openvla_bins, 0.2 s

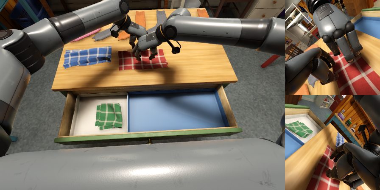R 12 -180 633, -5 31 95, -100 -3 -4, 36, tips 17 20 124, 26 73 124, 6 73 125, -13 40 66. L -13 -243 684, 3 45 89, -99 12 -3, 26, tips 17 -25 123, 25 -68 124, 6 -68 124, -13 -40 66. Base. Head -3 63. Camera 658, 0 -45 -89

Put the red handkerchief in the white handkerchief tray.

121 130 128 129 124 120 95 128 128 128 128 128 128 128 128 128 128 128 128 131 129 129 128 132 136 69 128 128 128 128 128 128 128 128 128 128 128 128 128 128 128 128 128
